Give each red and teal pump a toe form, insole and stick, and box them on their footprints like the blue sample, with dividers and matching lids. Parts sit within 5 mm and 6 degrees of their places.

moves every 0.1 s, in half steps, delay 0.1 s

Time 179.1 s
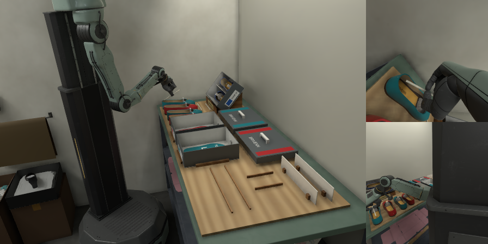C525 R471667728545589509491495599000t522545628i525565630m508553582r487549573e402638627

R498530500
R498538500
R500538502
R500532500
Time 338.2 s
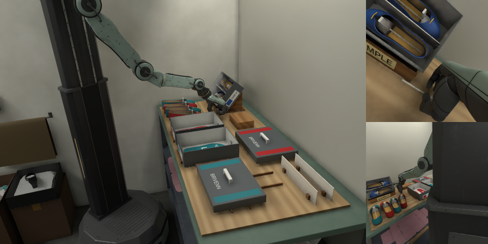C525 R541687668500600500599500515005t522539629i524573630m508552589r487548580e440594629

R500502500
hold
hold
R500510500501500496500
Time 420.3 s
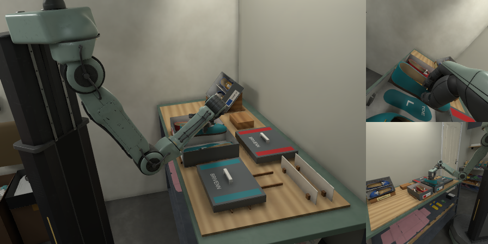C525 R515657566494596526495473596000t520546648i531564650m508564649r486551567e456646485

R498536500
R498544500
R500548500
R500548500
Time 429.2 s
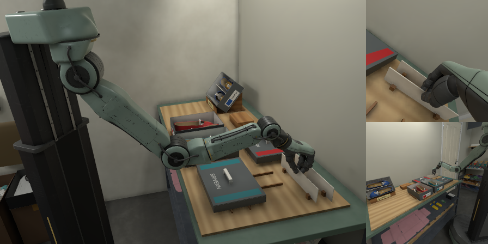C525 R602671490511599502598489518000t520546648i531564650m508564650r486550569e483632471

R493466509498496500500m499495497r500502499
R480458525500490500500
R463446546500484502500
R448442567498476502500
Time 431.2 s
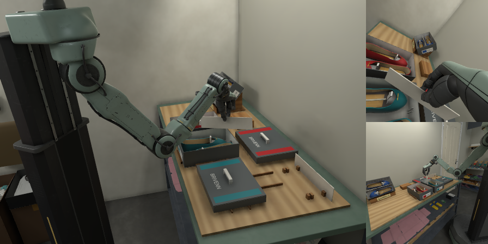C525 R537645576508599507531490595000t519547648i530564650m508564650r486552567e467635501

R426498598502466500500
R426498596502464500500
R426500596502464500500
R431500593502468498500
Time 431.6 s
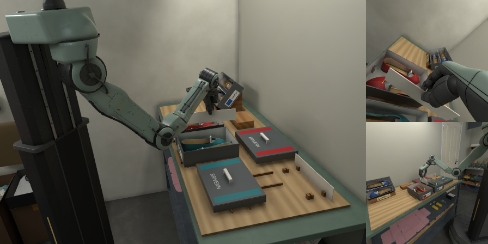C525 R520645598507599509505491599000t519547648i530564650m508564650r486552567e465631512

R434506585500470498500
R446508569502474500500
R465510546502484500500
R483508523502492500500
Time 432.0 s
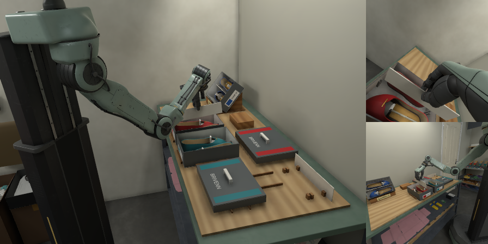C525 R507647616506599510484491598000t519547648i530564650m508564650r486552567e463626520

R495502509
hold
hold
hold
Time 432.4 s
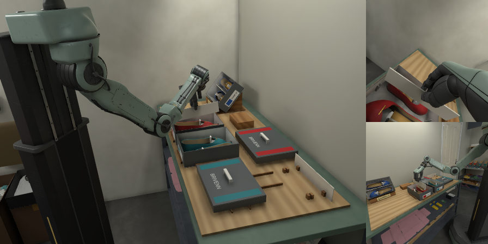C525 R506647618506599511482490598000t519547648i530564650m508564650r486552567e463626521

hold
R500500498
hold
R500498498
R500498498
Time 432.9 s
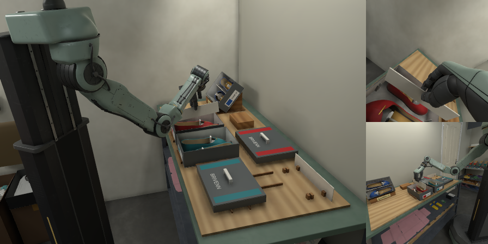C525 R506647617506599511482490598000t519547648i530564650m508564650r486552567e463626521

hold
hold
R500508500501498504500
R498518500501498506500
R498522498
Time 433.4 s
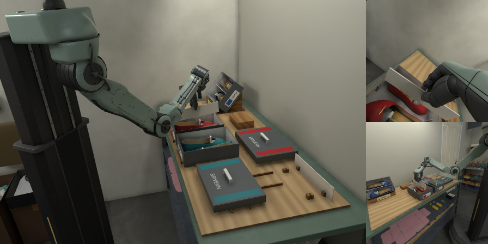C525 R506649617504599511481490598000t519547648i530564650m508564650r486552567e463626520

R495524497500500502500
R494522499498500502500
R496520499499500504500
R500518500499500506500
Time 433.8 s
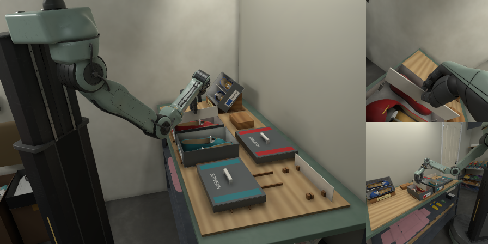C525 R505653617502599511481490598000t519547648i530564650m508564650r486552567e463627519

R506520499499500508500
R506524499499500506500
R504526501499500504500
R502526502
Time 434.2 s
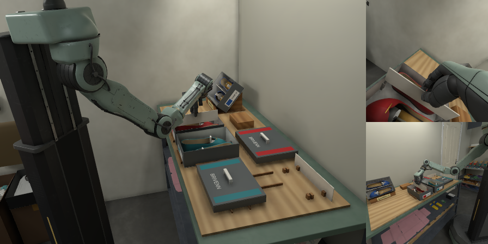C525 R505658617497599510482490598000t519547648i530564650m508564650r486552567e464626519

R502530500
R500538498
R500542500
R500540500
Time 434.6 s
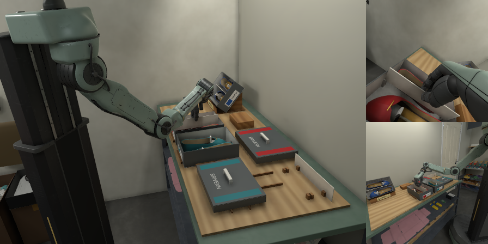C525 R506666617496599510482490598000t519547648i530564650m508564650r486552567e464627518

R500534500
R500526498
R500516498
R500506500
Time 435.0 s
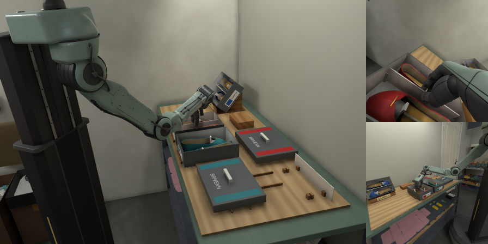C525 R506673617496599510482490598000t519547648i530564650m508564650r486552567e463628518

hold
hold
hold
Rt500509497i499495498m500497499
Rt500503499i500498499m500499499
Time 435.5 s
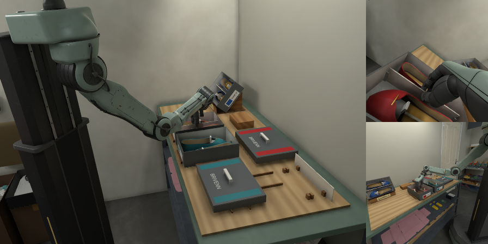C525 R506673617496599510482490598000t519547648i530564650m508564650r486552567e463628518

Rt500499500i500501500m500501500
hold
Rt500499500i500501500m500501500
Ri500501500m500501500
Rt500497500i500503500m500503500
Rt500495500i500507500m500505500r500498503
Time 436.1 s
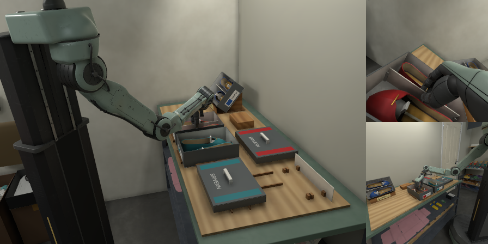C525 R506673617496599510482490598003t519544649i531566650m508566650r486552567e463628518

Rt500496500i500506500m500505500r500497507
Rt500499500i500503500r500497508
R500498500r500499507
R502482498500504502500r500500505
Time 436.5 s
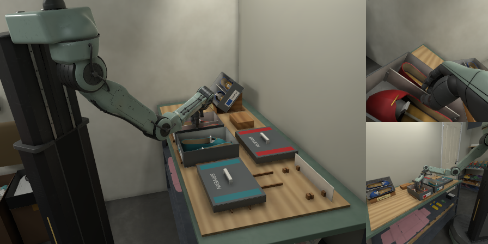C525 R506673617496599510482490598012t519541649i530572650m508572650r487549575e463628518

R503462495502508502500r500500503
R507444493502520500500
R509436491502532500500r500500501
R509446491502530500500
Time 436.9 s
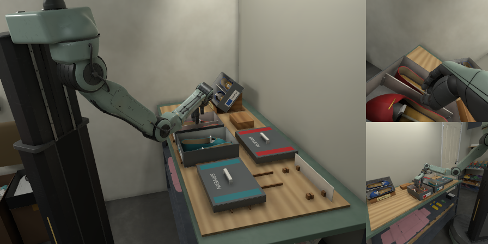C525 R507666616497599511490489599012t519541649i530572650m508572650r487549579e462629516

R507466493502522500500
R503486495500512500500
hold
hold
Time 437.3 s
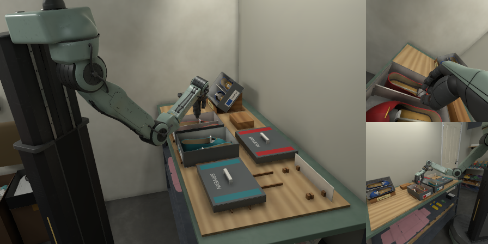C525 R508658615499599513507487599012t519541649i530572650m508572650r487549580e460632515

hold
R500498500
Rt500494502i500508502m500496497
Rt500478503i498525503m499484483
Rt500461502i493541501m499479461
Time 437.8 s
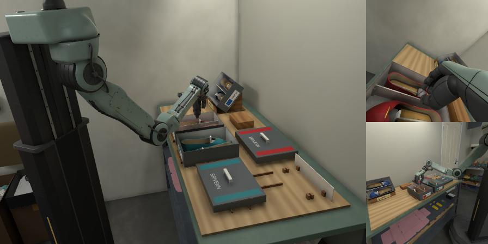C525 R508657615499599513507487599017t519537650i530577652m508568647r487549580e460632515

Rt501457498i494541497m500487450
Rt500469496i493527495m501499462
Rt500484496i494511496m501503482
Ri496504498
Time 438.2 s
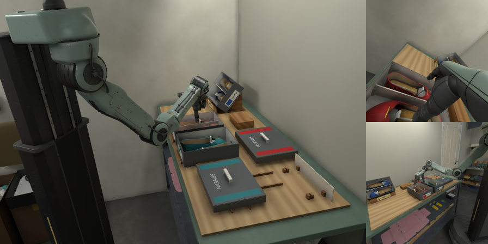C525 R508657615499599513507487599078t519490648i522623649m507552592r487549580e460632515

hold
hold
hold
hold
